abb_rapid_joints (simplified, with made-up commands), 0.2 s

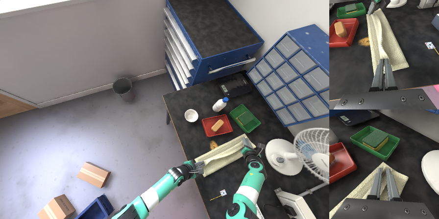R joints 49 10 61 -148 28 -43, 352 -509 777, 65 -36 -67, -48 -87 0, 12. L joints -55 11 60 -147 28 -43, 218 -221 778, 19 -72 -67, -97 -26 0, 3. Torso joints 346. Base. Head 0 69. Camera 256 0 1556, 36 0 -93, 0 -100 0
T_ROB_R: MoveAbsJ [48.8,9.6,61.1,-147.8,28.2,-42.5], v10, fine, tool0;
T_ROB_R: g_MoveTo 12.4;
T_ROB_L: MoveAbsJ [-55.2,10.7,59.8,-147.4,28.0,-42.8], v10, fine, tool0;
T_ROB_L: g_MoveTo 3.4;
Set_torso [345.6];
Set_base [0.0,0.0,0.0];
Set_head [-0.1,68.8];

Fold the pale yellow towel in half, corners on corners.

T_ROB_R: MoveAbsJ [48.9,9.6,61.1,-147.8,28.2,-42.7], v10, fine, tool0;
T_ROB_R: g_MoveTo 30.6;
T_ROB_L: MoveAbsJ [-55.2,10.7,59.7,-147.3,27.9,-42.8], v10, fine, tool0;
T_ROB_L: g_MoveTo 28.6;
Set_base [0.2,0.1,0.0];
